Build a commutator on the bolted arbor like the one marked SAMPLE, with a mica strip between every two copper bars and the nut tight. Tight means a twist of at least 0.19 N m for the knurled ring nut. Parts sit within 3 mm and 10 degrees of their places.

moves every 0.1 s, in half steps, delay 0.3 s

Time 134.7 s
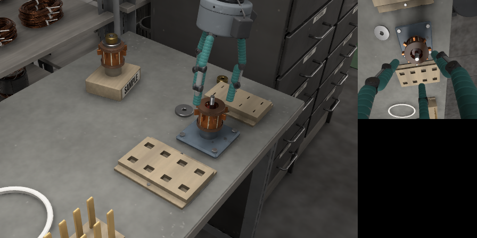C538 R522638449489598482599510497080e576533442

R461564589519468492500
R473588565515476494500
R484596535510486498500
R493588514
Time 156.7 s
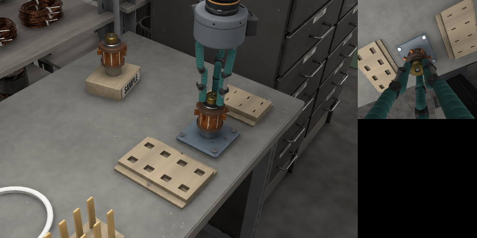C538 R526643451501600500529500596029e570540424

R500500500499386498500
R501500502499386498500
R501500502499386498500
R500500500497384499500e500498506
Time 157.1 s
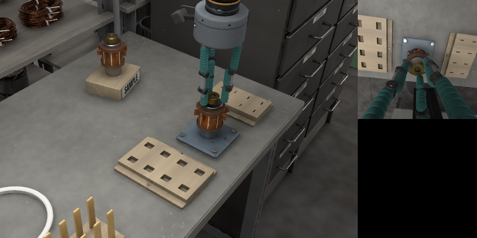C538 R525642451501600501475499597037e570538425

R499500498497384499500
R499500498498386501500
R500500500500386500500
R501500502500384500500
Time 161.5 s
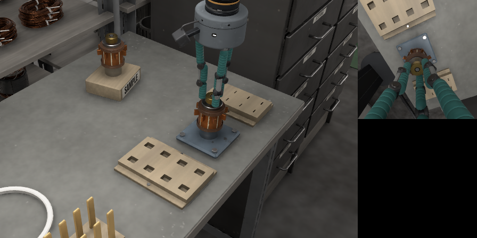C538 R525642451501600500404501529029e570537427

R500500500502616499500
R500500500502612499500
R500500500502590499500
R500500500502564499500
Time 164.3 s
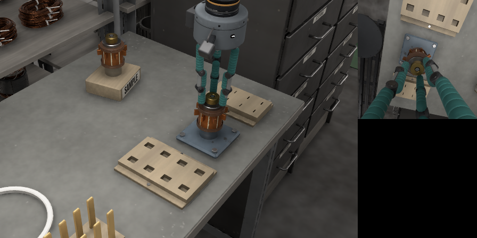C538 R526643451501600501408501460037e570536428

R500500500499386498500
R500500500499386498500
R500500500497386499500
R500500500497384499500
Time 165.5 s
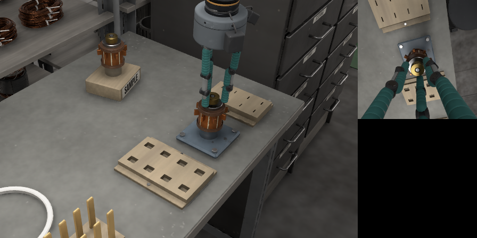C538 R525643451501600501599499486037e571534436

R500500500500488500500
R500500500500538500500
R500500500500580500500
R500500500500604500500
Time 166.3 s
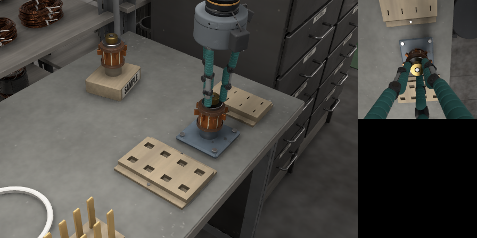C538 R525643451501600500600499493029e571534436

R500500500500616500500
R500500500500616500500
R500500500500614500500
R500500500503614501500
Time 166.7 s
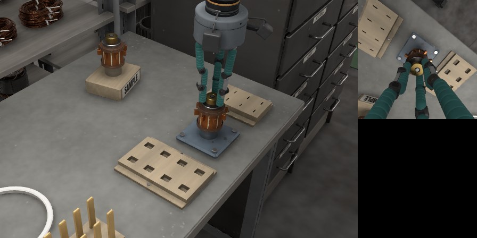C538 R525643451501600500559499419029e571534434

R500500500503616501500
R501500502500616500500
R501500502501614502500
R501500502503614501500
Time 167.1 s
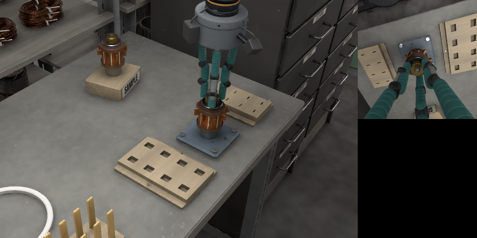C538 R525643451501600500477500403029e570535431

R500500500503616501500
R500500500503614501500
R500500500503614501500
R501500502503616501500
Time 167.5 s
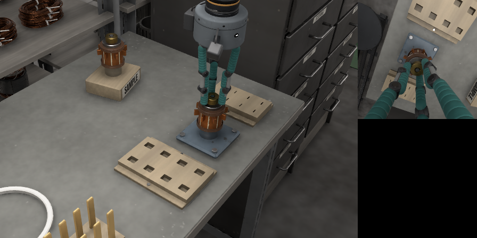C538 R525643451501600500411501455029e570536429

R501500502502614499500e500510483
R500500500502614499500
R500500500503614501500
R500500500503616501500
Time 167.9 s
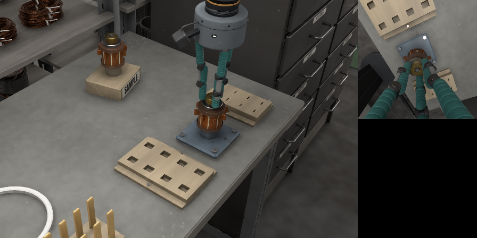C538 R525643451501600499408501539029e569537428

R500500500502616499500
R500500500502612499500
R500500500502590499500
R500500500502566499500
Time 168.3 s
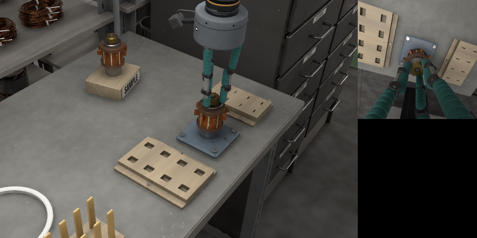C538 R526643451501600500459501591029e569539425

R500500500502536499500
hold
hold
R500500500500476500515
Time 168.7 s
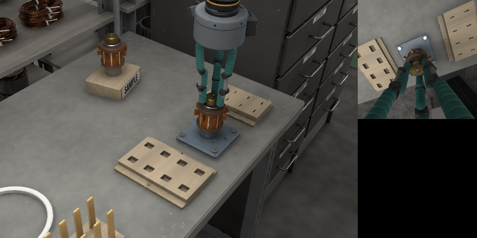C538 R526643451501600500526500597029e569540424

R500500500500448500508
R501500502502418499500
R500500500502396499500
R500500500499388498500
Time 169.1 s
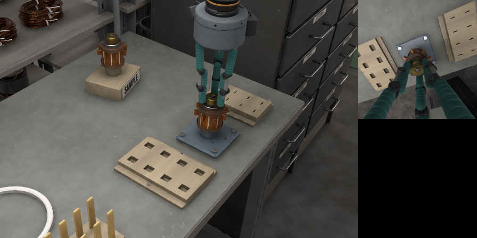C538 R526643451501600499519500598033e569540424

R500500500499386498500
R499500503498384501500
R500500500497384499500
R500500500499386498500
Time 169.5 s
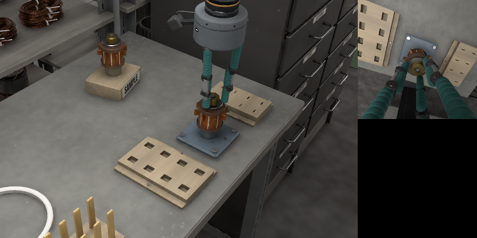C538 R526643451501600500446500584037e569539425

R500500500500386500500
R500500500498386501500
R502500499497386499500
R500500500499384498500
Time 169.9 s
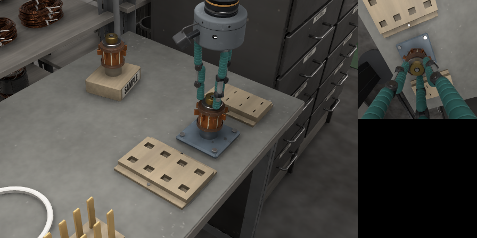C538 R525643451501600501401501513037e569537427

R500500500499384498500
R500500500498386501500
R500500500498386501500
R500500500499386498500e500500506
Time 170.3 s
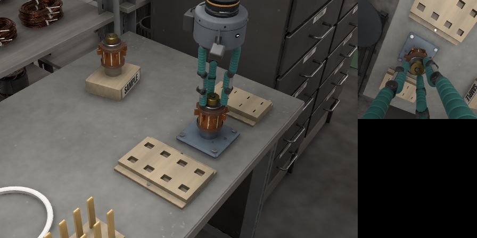C538 R525643451501600501426501433037e570536429

R500500500499384498500
R500500500499386498500
R501500502499386498500
R500500500497384499500
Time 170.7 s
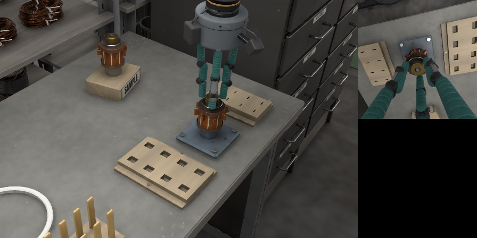C538 R525643451501600500503500400037e570535431

R499500498498384501500
R500500500500386500500
R500500500500386500500
R500500500499386498500
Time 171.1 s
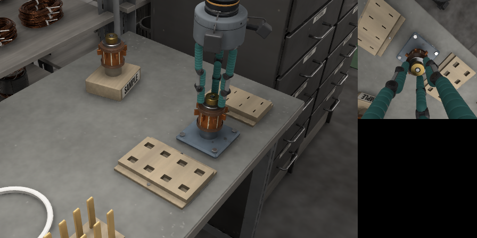C538 R525643451501600500578499437037e570535434

R500500500499390498500
R500500500497410499500
R500500500498438501463
R500500500500488500500e498498494
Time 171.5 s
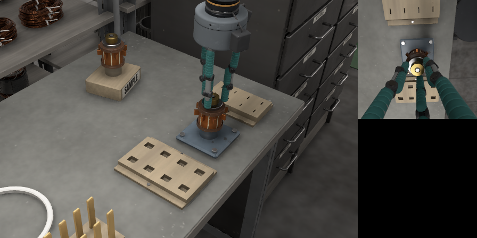C538 R525643451501600500598499518037e571534436

R500500500500538500500
R500500500501580502500
R501500502501604502500
R500500500500614500500
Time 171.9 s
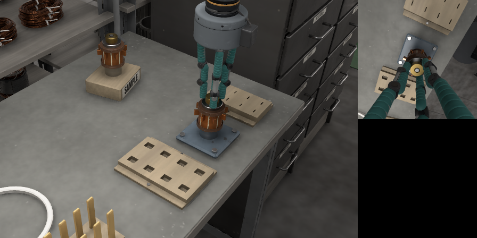C538 R525643451501600500589499546030e571534437

R500500500500616500500
R500500500500616500500
R500500500500616500500
R501500502500614500500
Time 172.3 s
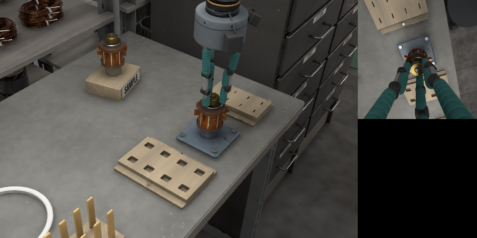C538 R525643451500600500596500471029e571534435

R501500502500614500500
R501500502500614500500
R500500500500616500500
R500500500502616499500
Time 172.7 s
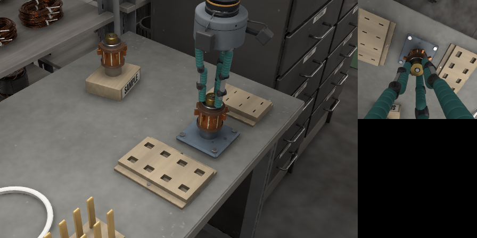C538 R525643451501600500540499408029e570534433

R500500500502616499500
R501500502503614501500
R501500502503614501500e499508481
R501500502503614501500
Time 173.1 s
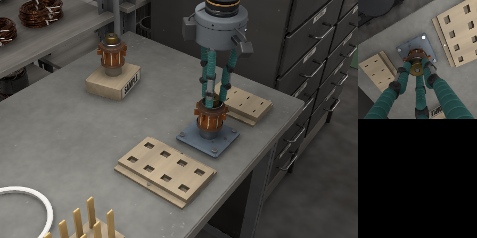C538 R525643451501600500466500406029e570535431

R500500500503616501500
R500500500502616499500
R500500500502614499500
R500500500503614501500
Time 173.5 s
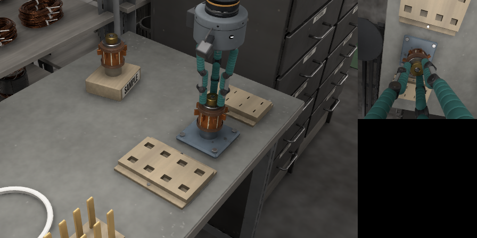C538 R525643451501600500403501475029e569537428

R500500500503614501500
R500500500502616499500
R500500500502616499500
R500500500502616499500
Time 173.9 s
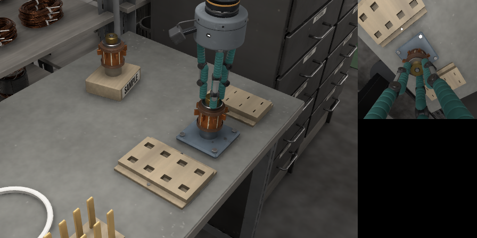C538 R525643451501600500418501557029e569538427

R500500500502612499500
R500500500502592499500
R500500500502564499500
R500500500502534499500
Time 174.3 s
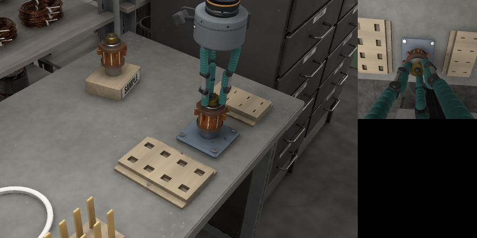C538 R526643451501600499491501600029e569539425

R500500500502512499500
hold
hold
R500500500500478500514
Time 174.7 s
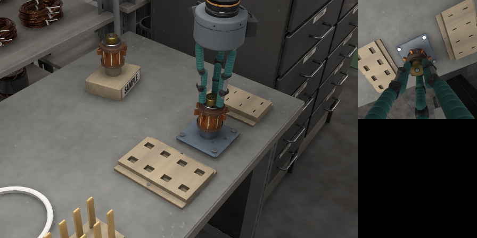C538 R526643451501600500531500595029e569540424

R500500500500454500508
R500500500502428499500
R500500500500408500500
R500500500499400498500
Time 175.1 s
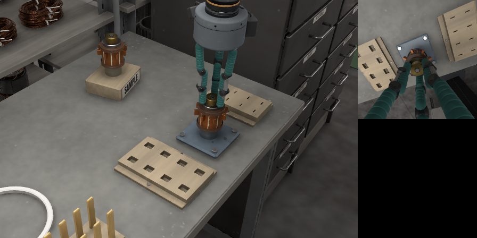C538 R526643451501600500521500598030e569540424

R501500502499400498500
R498500501500398500500
R500500500498398501500
R502500499497398499500
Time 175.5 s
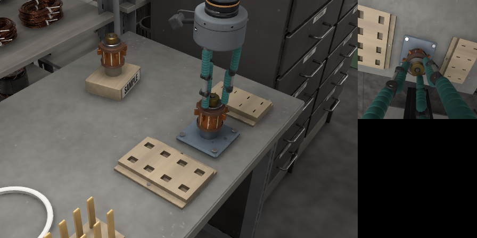C538 R526643451501600500463500593037e569539425

R500500500499400498500
R498500501500400500500
R500500500498398501500
R502500499497398499500
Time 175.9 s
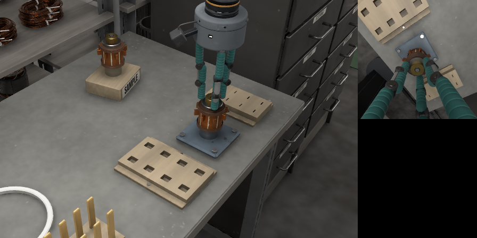C538 R526643451501600500406501533037e569537427

R500500500500402500500e501498502
R500500500500420500500
R499500498500446500463
R501500502500492500500
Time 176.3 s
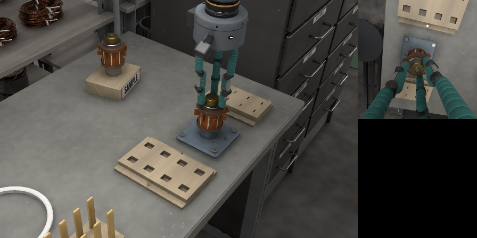C538 R526643451501600500406501467037e569536429

R501500502500540500500
R500500500500578500500
R500500500500602500500
R500500500500612500500
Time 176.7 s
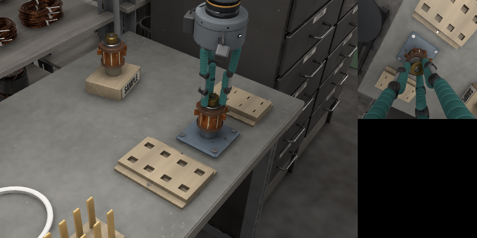C538 R526643451500600500422501438030e570536429

R500498500500614500500
R500498500501614502500
R500498500503610501500
R500500500500468500500
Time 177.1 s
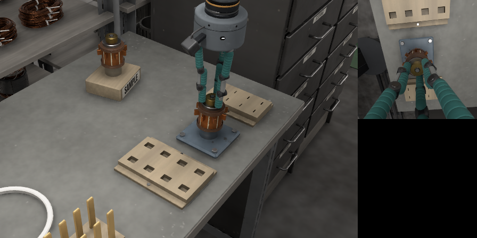C538 R526644451501600500400501507029e569537428

hold
hold
hold
hold
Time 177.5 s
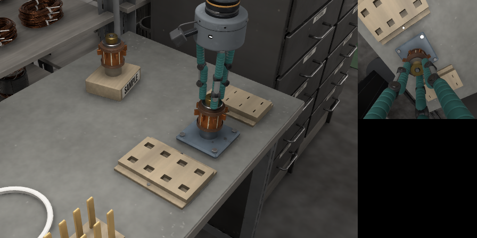C538 R526644451501600500405501531029e569538427

R500500500500512500500
R500500500500532500500
R500500500500554500500
R500500500500568500500
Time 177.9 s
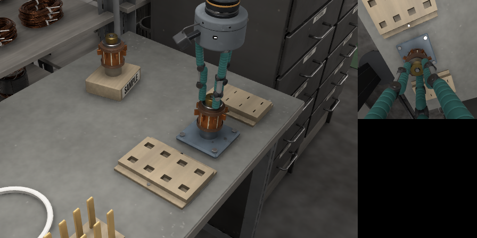C538 R526644451501600500403501525029e569537427

R498498501500564500500
R501498502502546499500
R501498502502528499500
hold
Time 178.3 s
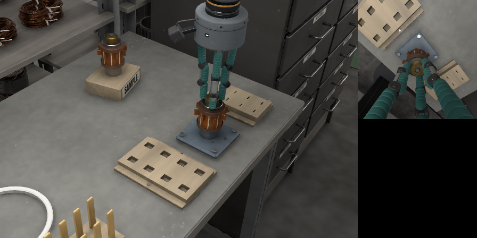C538 R525644451501600499420501560029e569538427

hold
R500500500500478500500
R500500500500452500500
R501500502500420500500
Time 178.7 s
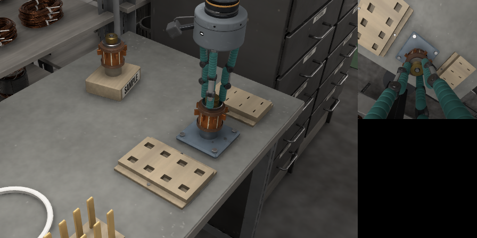C538 R525644451501600500430501571029e569538426

R501500502500398500500
R501500502499390498500
R501498502499388498500
R501500502499388498500
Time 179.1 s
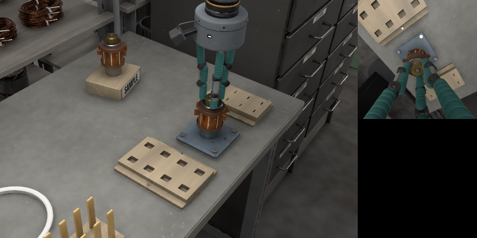C538 R526643451501600500411501545030e569538427

R501500502500388500500
R501500502500388500500
R500500500499388498500
R501500502499386498500
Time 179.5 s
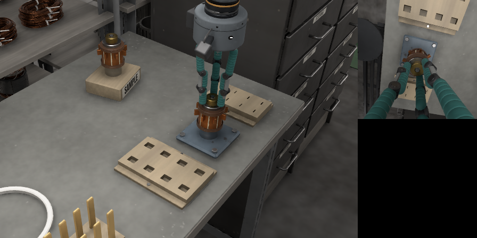C538 R525643451501600500410501456029e569536429

R501500502499386498500
R501500502499388498500
R501500502499388498500
R501500502499390498500e500500504
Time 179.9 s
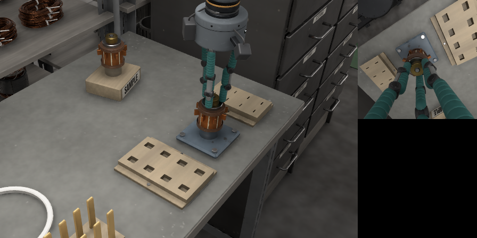C538 R525643451501600500471500404029e570535431

R501500502499388498500
R501500502502388499500
R501500502502386499500
R501500502499386498500
